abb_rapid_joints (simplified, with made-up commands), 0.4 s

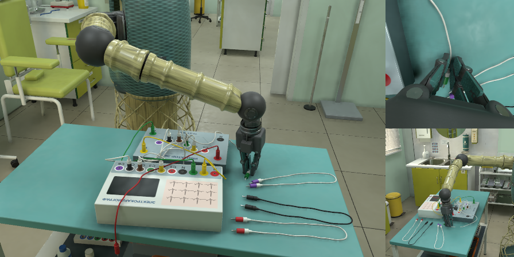R joints 98 6 68 80 109 66 -72, 762 202 22, -7 13 -99, 66 75 5, 12. Torso joints 590. Camera 1601 -224 664, -85 23 -48, 25 97 2
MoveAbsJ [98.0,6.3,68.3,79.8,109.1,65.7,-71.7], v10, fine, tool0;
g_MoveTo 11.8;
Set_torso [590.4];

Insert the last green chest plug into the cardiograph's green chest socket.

MoveAbsJ [99.0,6.8,69.1,80.0,110.4,66.8,-70.3], v50, fine, tool0;
g_MoveTo 0.0;
